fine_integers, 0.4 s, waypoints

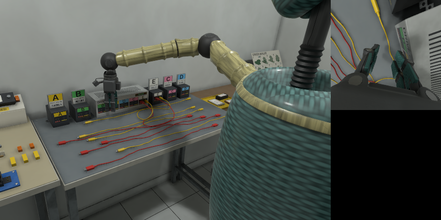R 824 -377 78, 0 0 -100, 40 -91 0, 44. Base. Camera 113 577 598, 36 -84 -41, -91 -42 6
82369,-37654,7769,-30705,-6488,27,4371,0,0,0

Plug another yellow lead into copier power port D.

88083,-28412,6733,-28566,-12996,-62,4373,-1,0,-3
